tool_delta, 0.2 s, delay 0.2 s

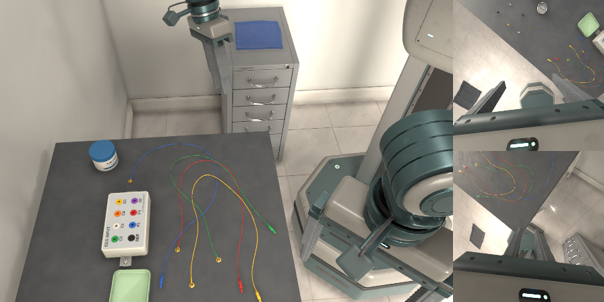R -9 645 723, 21 94 -26, -46 33 82, 32. L 170 516 194, 0 100 0, -80 0 60, 128. Camera 784, 0 78 63, 100 0 0

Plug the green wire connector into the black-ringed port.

R524430585536484562500 L501501500
